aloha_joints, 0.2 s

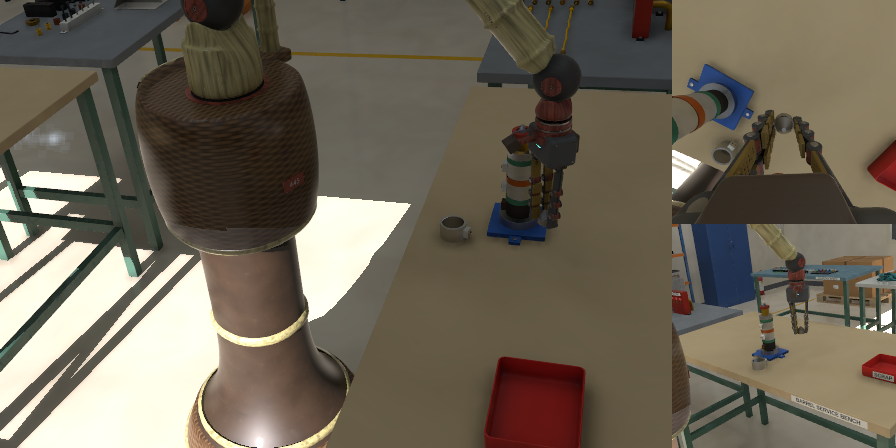R joints -16 46 27 66 0 42 -42, 703 190 126, -1 0 -100, 84 -54 0, 30. Torso joints 422. Base. Camera 1309 -980 978, -59 59 -55, 74 66 -9
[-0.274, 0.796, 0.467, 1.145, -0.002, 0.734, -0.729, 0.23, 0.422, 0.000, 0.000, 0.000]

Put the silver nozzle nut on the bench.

[-0.244, 0.902, 0.460, 1.067, 0.005, 0.702, -0.275, 0.15, 0.422, 0.000, 0.000, 0.000]
